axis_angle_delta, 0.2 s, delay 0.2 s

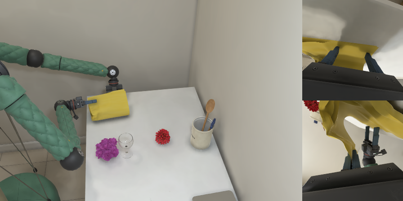R 608 -265 113, 81 -58 -4, 43 64 -64, 2. L 755 -303 16, -37 -39 -85, 72 -69 0, 80. Camera -340 -1418 1446, 59 44 -67, 60 -80 1

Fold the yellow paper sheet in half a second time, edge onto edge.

right position: 1.7 2.4 -3.3; rotation: -0.81 0.59 0.04 18.4; gripper: 0.0
left position: -0.1 0.0 -0.3; rotation: -0.38 -0.92 -0.11 0.2
